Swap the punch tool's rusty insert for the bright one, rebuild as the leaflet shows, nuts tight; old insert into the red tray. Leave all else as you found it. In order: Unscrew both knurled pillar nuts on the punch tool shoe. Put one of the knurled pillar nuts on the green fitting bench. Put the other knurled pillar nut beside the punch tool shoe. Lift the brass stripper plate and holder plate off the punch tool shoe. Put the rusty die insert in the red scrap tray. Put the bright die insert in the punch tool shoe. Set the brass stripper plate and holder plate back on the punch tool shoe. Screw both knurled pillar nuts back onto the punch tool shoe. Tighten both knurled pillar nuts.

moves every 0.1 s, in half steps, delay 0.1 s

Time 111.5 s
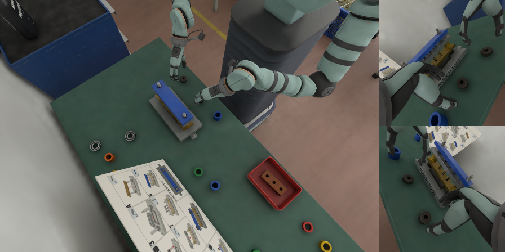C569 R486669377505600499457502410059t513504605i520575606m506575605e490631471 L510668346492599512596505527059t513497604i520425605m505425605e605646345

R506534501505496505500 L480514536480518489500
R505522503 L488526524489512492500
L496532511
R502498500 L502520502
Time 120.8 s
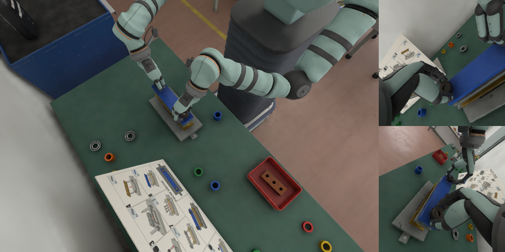C569 R467648350498600503551504414029t513513605i520555605m506554605e482608433 L490648319500600500573500569030t511487605i520444605m505444605e577628333

R515496481t500503499i500504500m500503500 L487496480t501496499i500496500m500496500
R522496488t501503499i500507500m500507500 L494496477t502495500i500493500m500493500
R527496493t501502500i500511501m500513500 L502496473t502495500i500489500m500489500
R529496489t502503500i500512500m500514500 L499498472t501494500i500489500m501489500
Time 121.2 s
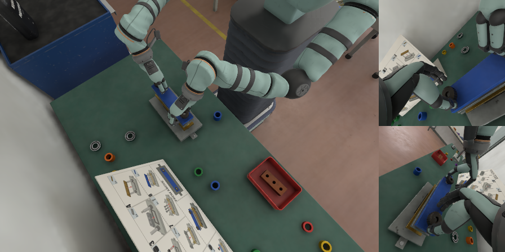C569 R470648348498600503551504414046t512502604i520562605m506560606e483608432 L488648316500600500573500569050t514500604i520437606m505438606e576626332

R525496482t501504500 L493498471t499491500
R518496475t500506500 L484498474t500488500
R507498470t497507500 L475498484t503486500
R494498475t494507500 L473498498t507488501
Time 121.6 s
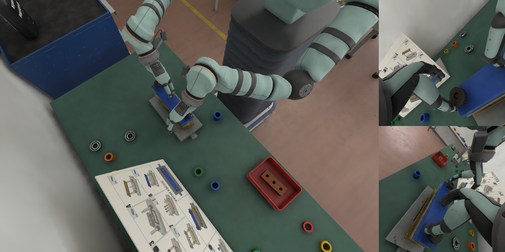C569 R475648344498600503551504414058t519501604i520572605m506572605e484608429 L486648310500600500573500568057t507498604i520428605m505429605e574623330

R485498482t490507500 L474496512t508491501
R479498493 L480496524t509496501
R476498502t489499500 L488496528t508501500
R477498510t492496500 L501498528t506505500
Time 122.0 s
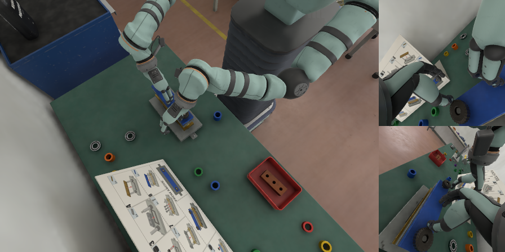C569 R472648340498600504551504414047t514512604i520572605m506572605e486604424 L481648312500600500573500568044t513486604i520428605m505428605e571622332

R481498517t494493500 L510498527t503507500
R488496524t498491500 L518496521t501509500
R498496527t501492500 L525496514t498511500
R508496525t503494500 L527498504t495512500e519508491
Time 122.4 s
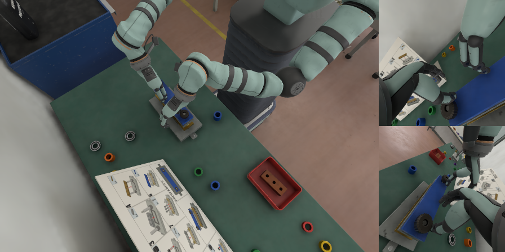C569 R467648343498600503551504414053t506507604i520572605m506572605e484606428 L483648317500600500573500569047t520488604i520428605m505428605e573625334

R516496522t506495500 L527498493t493511500
R525496514t507498500 L523498482t492507500
R529496505t508500501 L516498475t490503500
R527498493t507503501 L506498473t490498500
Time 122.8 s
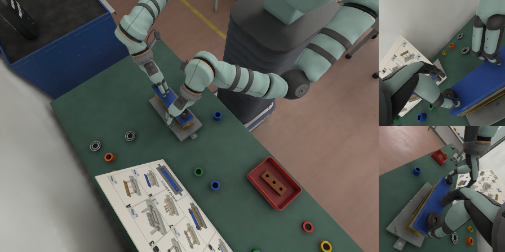C569 R471648347498600503551504414061t508499604i520572605m506572605e483609432 L487648315500600500573500569061t518503604i520428605m505428605e576626332

R522498484t506505501 L495498472t491494500
R515498477t504508500 L486498476t494490500
R508498472t501509500 L479498483t499489501
R496498474t497510500 L475498496t504490501
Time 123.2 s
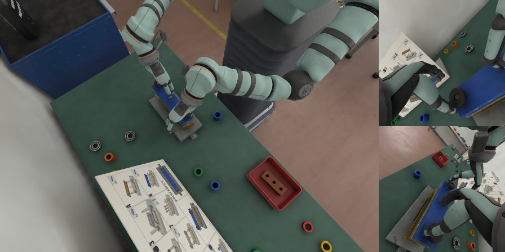C569 R475648344498600503551504414060t519499604i520572605m506572605e485608429 L486648311500600500573500569060t504501603i520428605m505428605e574623330

R487498480t494508500 L475498510t507491501
R478498489t492506501 L481498519t509493501
R473498498t490501501 L486498527t512496501
R473498508t489498500 L495498531t513501501
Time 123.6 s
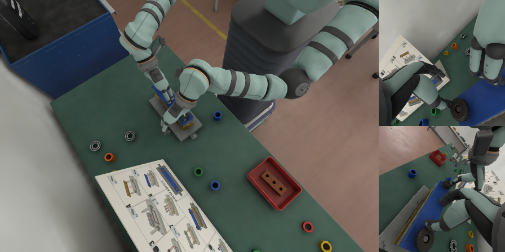C569 R472648340498600504551504414048t519512604i520572605m506572605e486605424 L482648311500600500573500568046t504487603i520428605m505428605e571622332

R477498520t489494500 L505498532t513507501
R484498527t492491500 L516500526t509511501
R495498529t497489500 L525500518t505514501
R508496527t501489500 L529498505t500514500
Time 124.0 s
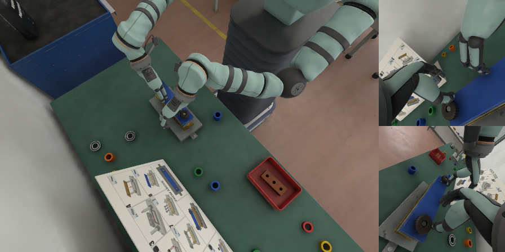C569 R467649343498600504551504414050t506510604i520572605m506572605e484606427 L483649317500600500573500569045t521486604i520428605m505428605e573625333

R518496521t504492500 L527498493t496512500
R523498515t507495500 L521498482t495508499
R525498506t509499500 L514498475t494505500
R528498495t509502500 L504498475t492500500
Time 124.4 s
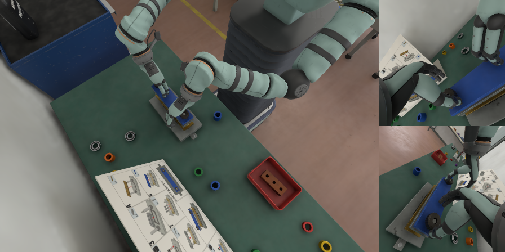C569 R470649347498600503551504414061t507498604i520572605m506572605e483609432 L487649315500600500573500569062t522503604i520428605m506428605e576626332

R524496484t507505500 L496496474t491495501
R517496477t504506501 L488496476t490490501
R508498472t501507501 L478498479t491486501
R493500471t498507501 L472498490t498483501
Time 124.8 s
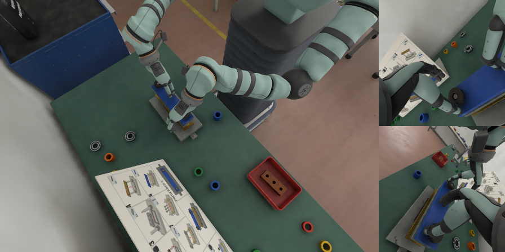C569 R475648345498600503551504414060t518499604i520572605m506572605e485608429 L487649311500600500573500569066t507507603i520428605m505428605e575624331

R484500476t495508500 L473498507t505485500
R478498489t492506500 L479498520t508488500
R474496500t490501500 L484498529t510493500
R473496510t489497500 L495498533t510499501
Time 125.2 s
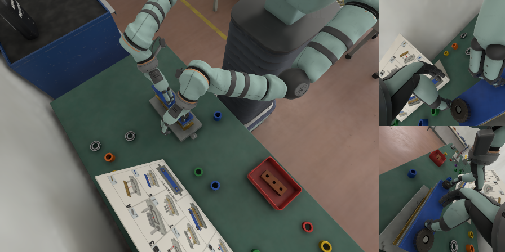C569 R472649339498600504551504414048t519511604i520572605m506572605e486605424 L482649311500600500573500568046t505487603i520428605m506428605e571622332

R477498520t490494500 L507496531t510505502
R486498527t493490500 L518498523t508510502
R495498529t497488500 L525498516t504514502e518512497
R505498528t502488500 L527500506t499517501
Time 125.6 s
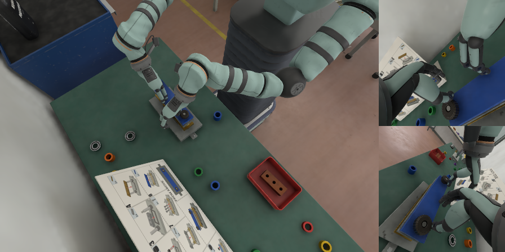C569 R468649343498600504551504414049t506510604i520572605m506572605e484606427 L483649316500600500573500569041t520482604i520428605m505428605e573625333

R516496524t505491500 L528500495t495516500
R525496514t506495500 L524498484t493513499
R527496506t507499500 L516498475t492508499
R525498494t507502500 L506498473t491502500
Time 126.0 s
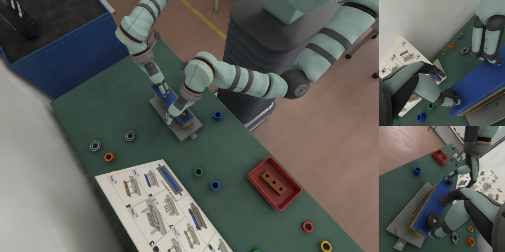C569 R471649347498600503551504414062t508498604i520572605m506572605e483609432 L487649315500600500573500569061t520502604i520428605m506428605e576626332

R522498484t505505500 L495498472t490497500
R517498477t503506500 L486498476t490492500
R506498473t500507500 L479498483t494488501
R493498473t497507500 L473498496t501488501
